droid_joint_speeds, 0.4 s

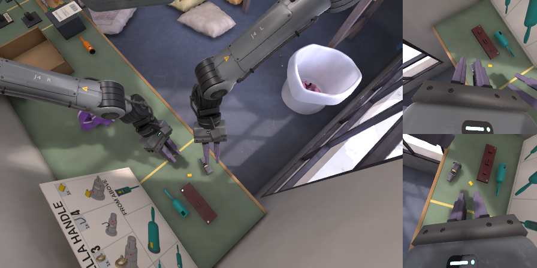R joints 97 12 -129 108 -25 -34 -69, 485 46 90, 50 39 -77, 81 -53 25, 21. L joints 106 31 -136 119 -42 -44 -22, 521 172 122, 65 -1 -76, -12 -99 -9, 21. Torso joints 432. Base. Camera 680 121 779, -35 4 -94, 14 99 -1

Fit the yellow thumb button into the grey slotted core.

[-0.33, -0.09, 0.23, -1.08, 0.07, 1.57, -1.08, 0.77, 0.04, 0.88, -0.18, -0.01, 1.16, 0.88, -2.12, 0.78, -0.002, 0.000, 0.000, 0.000]
